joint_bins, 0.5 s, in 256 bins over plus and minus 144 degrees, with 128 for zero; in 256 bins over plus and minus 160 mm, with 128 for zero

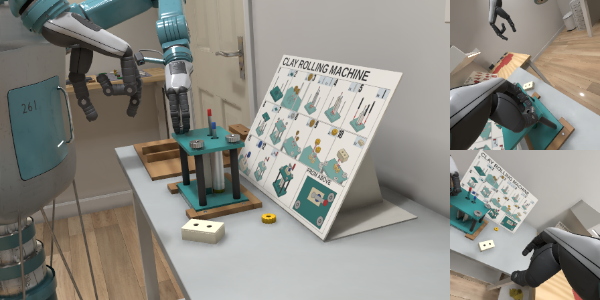R joints 62 66 -20 128 77 -96 32, 448 -303 262, 0 0 -100, 97 26 0, 24, tips 15 19 125, 15 74 125, 6 43 74. L joints 126 34 -123 118 93 -25 12, 444 38 150, 2 -5 -100, -35 94 -6, 17, tips 21 -32 124, 24 -64 125, 5 -63 125. Torso joints 250. Base. Camera 730 -923 393, -19 94 -29, 98 17 -8

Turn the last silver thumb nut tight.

128 128 128 128 128 128 128 66 128 128 128 128 128 128 128 128 128 126 129 130 126 135 126 118 7 127 128 128 128 128 128 128 128 128 127 128 128 128
